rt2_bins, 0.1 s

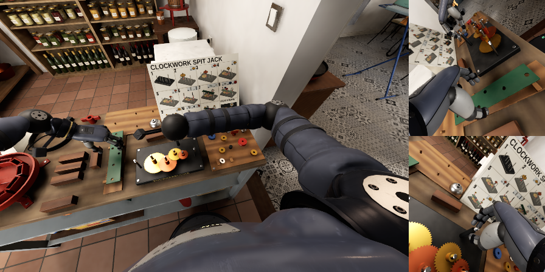R 484 -4 921, 6 0 -100, 100 -4 6, 18, tips 15 31 124, 24 63 125, 7 63 125, -10 40 63, -21 39 57. L 515 273 890, 0 -3 -100, 1 100 -3, 62, tips 15 -8 124, 24 -85 125, 7 -85 126, -10 -40 66, -21 -39 60. Base. Camera 120 -20 1403, 55 -16 -82, -28 -96 0

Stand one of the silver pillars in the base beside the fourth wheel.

0 131 120 137 128 129 125 199 128 128 128 128 128 128 128 128 128 128 128 128 128 128 129 128 128 128 128 128 128 92 128 128 128 128 128 128 128 128 128 128 128 128 128 128 128 128 128 128
